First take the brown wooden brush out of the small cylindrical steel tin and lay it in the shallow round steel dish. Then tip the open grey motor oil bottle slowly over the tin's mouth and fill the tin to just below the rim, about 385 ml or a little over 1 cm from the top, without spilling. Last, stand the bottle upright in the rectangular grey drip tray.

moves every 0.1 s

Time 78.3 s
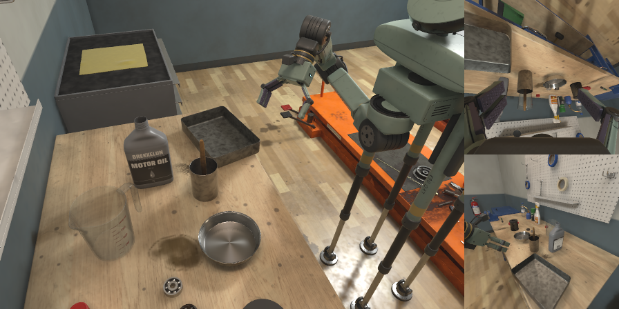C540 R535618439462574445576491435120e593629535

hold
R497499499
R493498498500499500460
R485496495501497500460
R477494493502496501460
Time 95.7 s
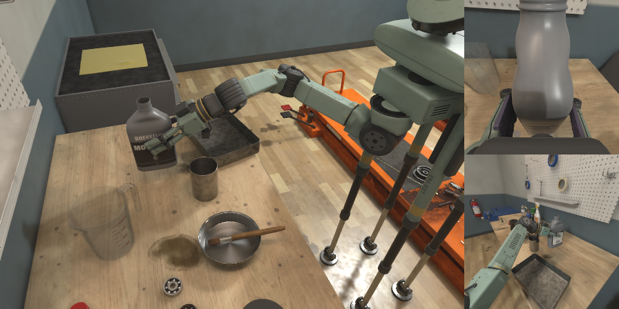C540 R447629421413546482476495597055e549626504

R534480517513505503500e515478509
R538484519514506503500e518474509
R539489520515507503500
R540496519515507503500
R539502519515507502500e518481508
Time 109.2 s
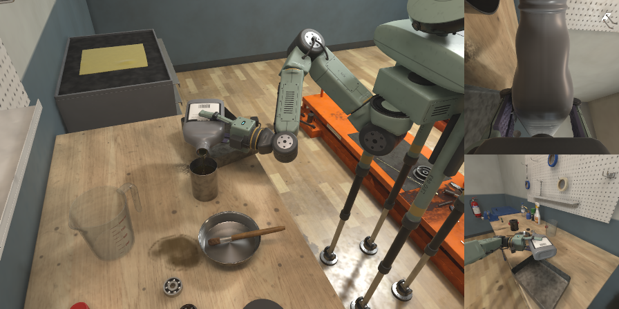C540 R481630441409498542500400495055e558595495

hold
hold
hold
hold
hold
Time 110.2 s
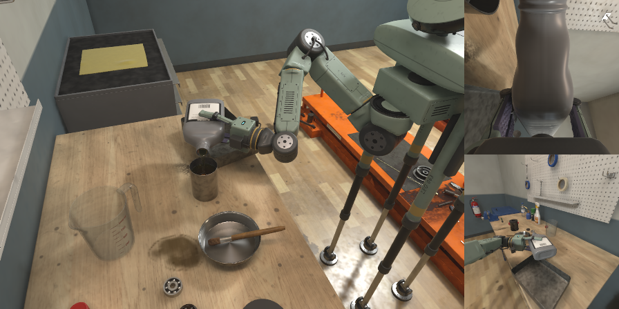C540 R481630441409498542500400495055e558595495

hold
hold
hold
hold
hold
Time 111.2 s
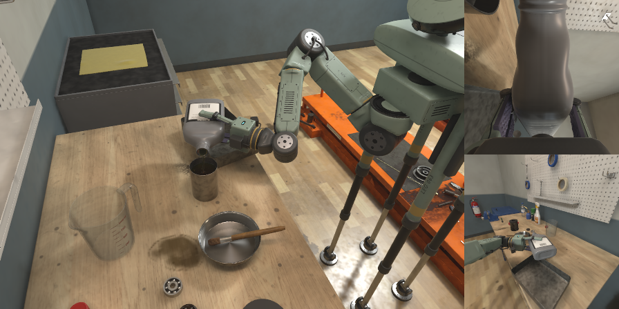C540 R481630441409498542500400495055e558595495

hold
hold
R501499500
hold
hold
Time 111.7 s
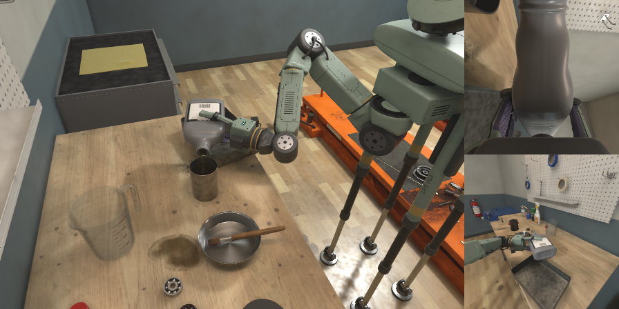C540 R481630441409497542501400494055e558594495

R500499500
hold
hold
R500499500
hold
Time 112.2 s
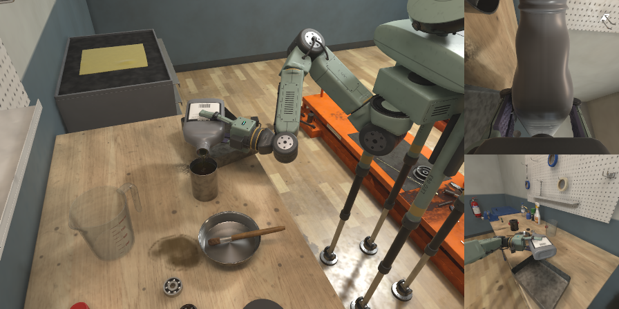C540 R481630441409497542501400494055e558594495

hold
hold
hold
hold
hold
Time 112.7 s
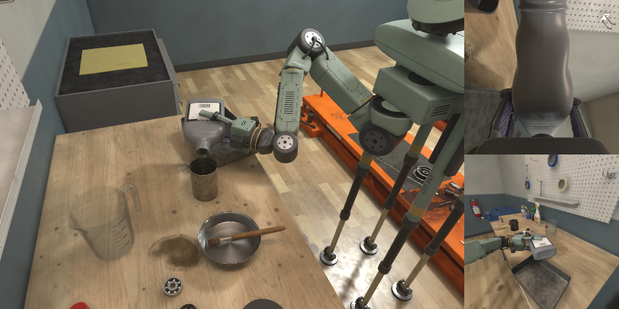C540 R481630441409497542501400494055e558594495

hold
hold
hold
R500501500498500500500
R500503501495500500500
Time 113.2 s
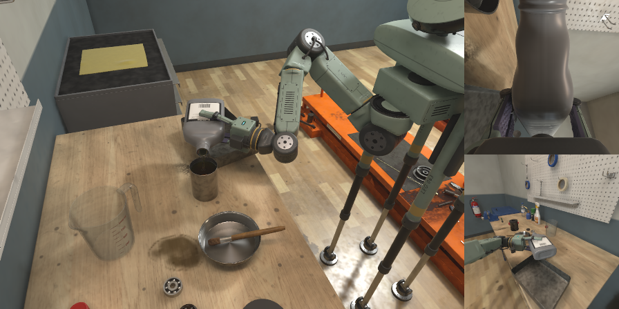C540 R481630441409497542501400495055e558595495

R500507501491500500500e496513508
R500510501488500500500
R500511501486500499500
R500509500484500499500
R500505499484500500500
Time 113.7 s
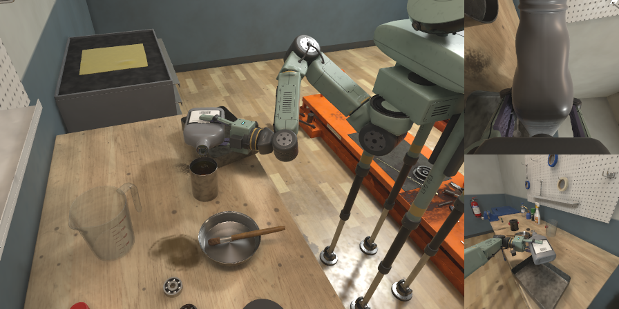C540 R481634441409506541499401514055e557602499

R500501498484500500500e498516511
R500496497484500500500
R501493497484500500500
R501491497485500500500
R500490498485500500500
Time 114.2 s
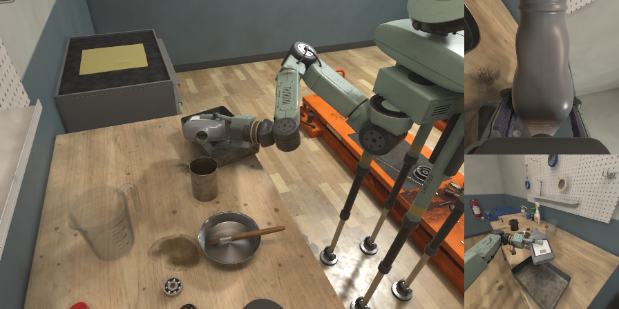C540 R482633440409520537498411545055e556608504

R500489500484500500500
R500490501484500500500e503515512
R501490502484500500500e503517512
R501490505485500500500
R503486510484500500500
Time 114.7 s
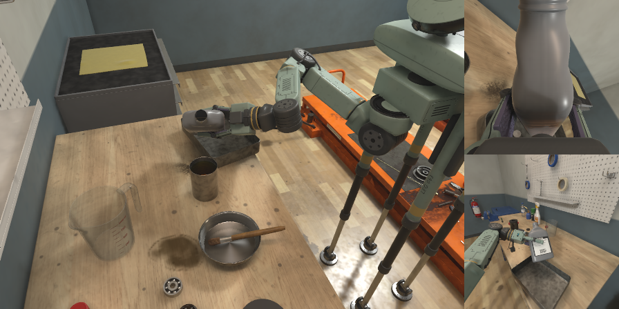C540 R482629440410530531497426567055e558616510

R505483516483500500500
R506482521483500500500
R507483523483500500500e517522521
R507487523483500500500
R507491524483500500500
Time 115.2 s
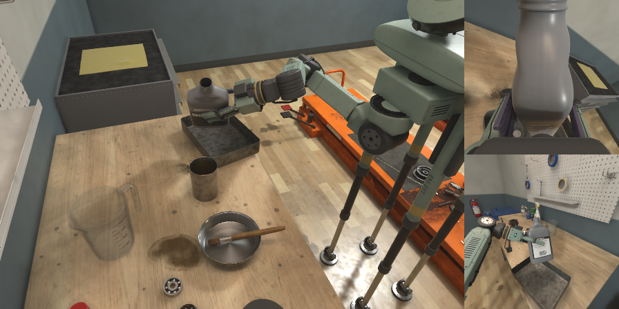C540 R485620451410540518496453588055e566626521

R507495524483500501500
R507499524482500500500
R508504525482500500500
R507508523483500500500
R507511521484500500500e518537509
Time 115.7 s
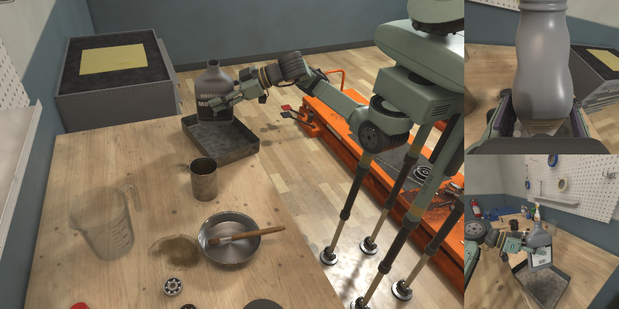C540 R488621463410544504496483598055e577642529

R506511519486500499500e515535506
R504509514490500499500
R502505509493501500500
R501502504
R501500501499500500500
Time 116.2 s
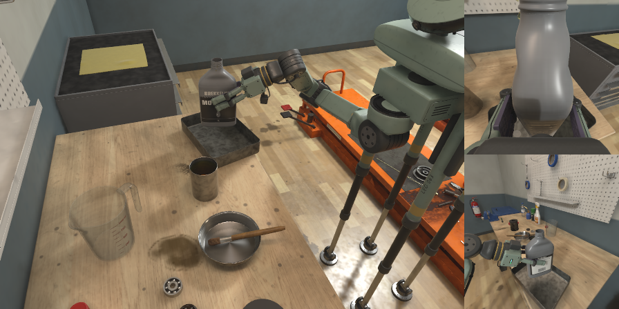C540 R490625470411545497496500600055e582654531

hold
hold
hold
hold
R500500500
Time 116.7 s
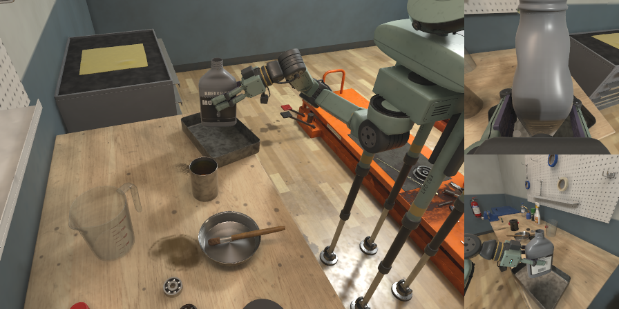C540 R490625470411545496496500600055e582654531

hold
R500500500
hold
hold
R500504500
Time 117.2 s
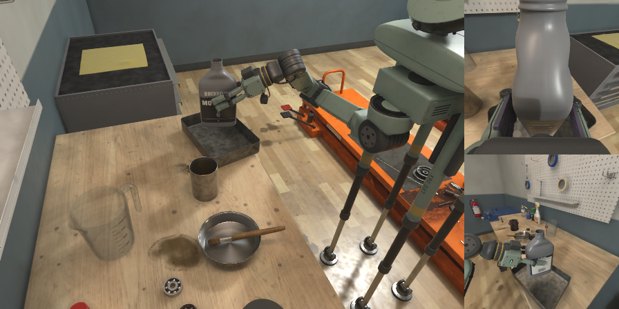C540 R490625470411545496496500600055e582654531

R500509500
R501519500
R501525500
R501528499
R500527499500499499500
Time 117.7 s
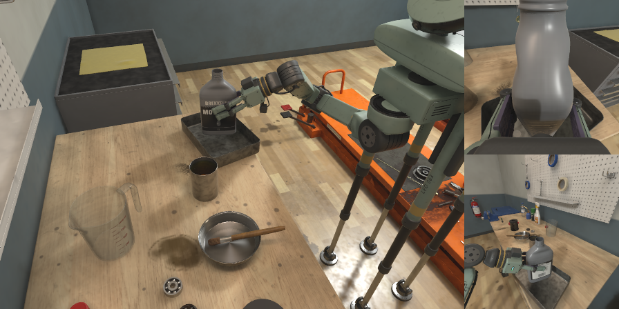C540 R490634470411545496496500600055e586662531

R501522500
R501515500
R500507500e501509498
R500504500
hold
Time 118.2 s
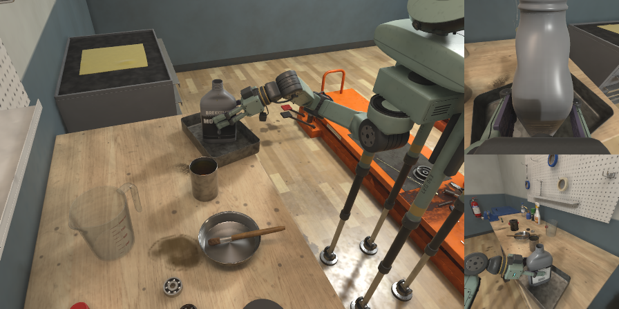C540 R490642469411545496495500600055e588668531

hold
hold
R500500500500500500500
hold
hold
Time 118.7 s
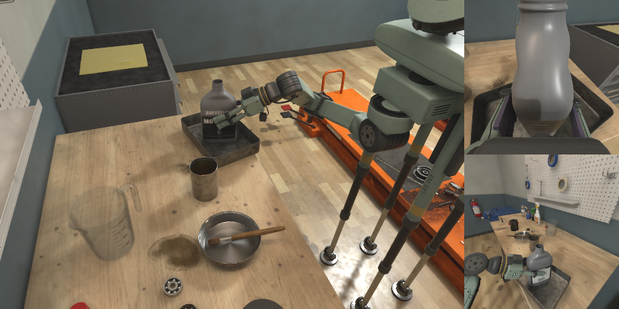C540 R490642469411545496495500600055e588668531

hold
hold
hold
hold
hold
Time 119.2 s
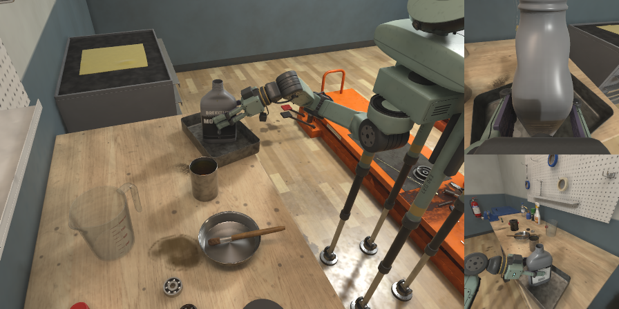C540 R490642469411545496495500600055e588668531

R500500500500500500527
hold
hold
hold
hold
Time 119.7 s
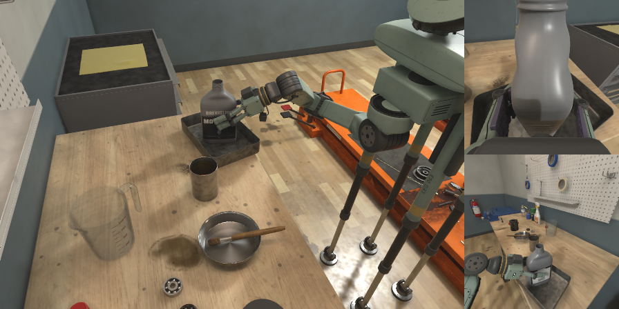C540 R490642469411545496495500600075e588668531

hold
R501500500
R503499500
R508498501499500499537
R515494501
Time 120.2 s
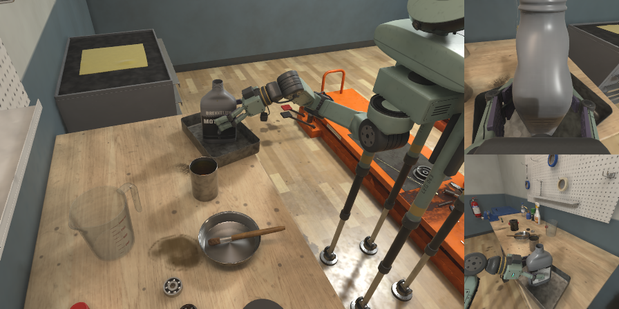C540 R492642469411545496495500600083e589668531

R522489501
R529484501
R534480501
R535476501e511485507
R536473501
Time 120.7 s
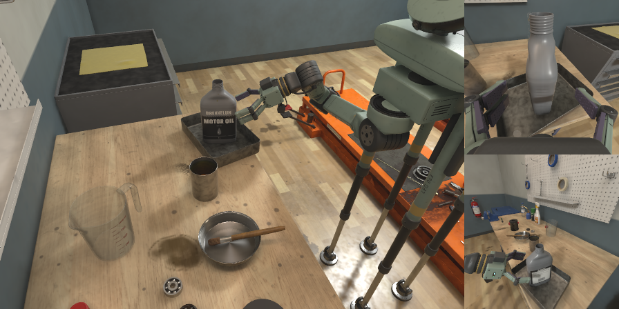C540 R507633470411545495495501600118e595662534

R531475501
R526478501
R518484501
R511489501
R505495500
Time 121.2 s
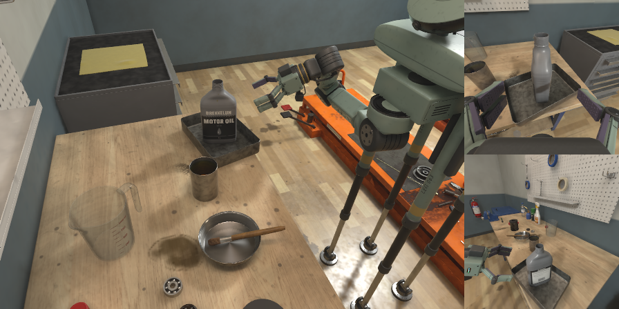C540 R519623471411546496495501600119e599655537

hold
hold
hold
hold
hold
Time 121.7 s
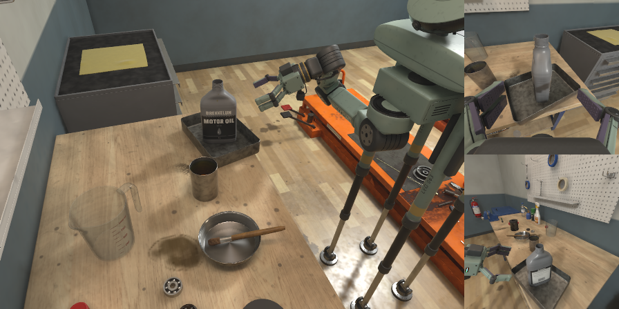C540 R519623471411546496495501600119e599654537

hold
hold
hold
hold
hold
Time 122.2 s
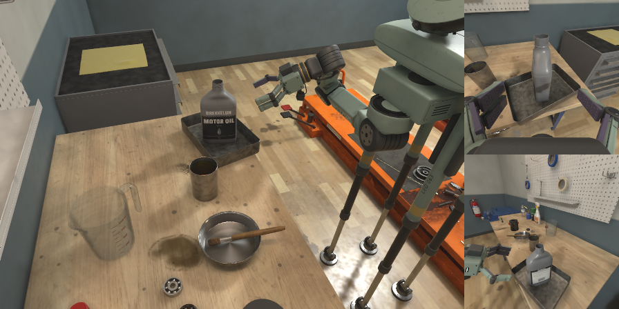C540 R519623471411546495495501600119e599654537

hold
hold
hold
hold
hold
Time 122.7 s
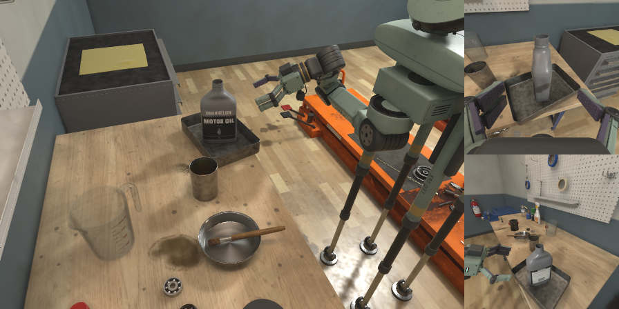C540 R519623471411546495495501600119e599654537

done
